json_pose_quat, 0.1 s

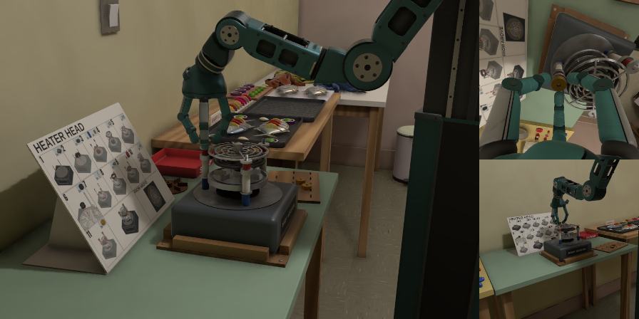R 239 -474 205, 0 0 -100, -6 100 0, 33, tips 0 -25 152, 21 12 152, -22 13 152. Base. Camera 1165 191 517, -81 -51 -30, -53 85 1
{"arm": {"position": [0.239, -0.474, 0.205], "rotation": [0.001, 0.028, -1.000, -0.001], "gripper": 0.033, "thumb": [0.000, -0.025, 0.152], "index": [0.021, 0.012, 0.152], "middle": [-0.022, 0.013, 0.152]}, "base": [0.000, 0.000, 0.000]}

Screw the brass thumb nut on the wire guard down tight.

{"arm": {"position": [0.238, -0.475, 0.205], "rotation": [0.000, 0.076, -0.997, 0.001], "index": [0.022, 0.013, 0.152], "middle": [-0.022, 0.012, 0.152]}}
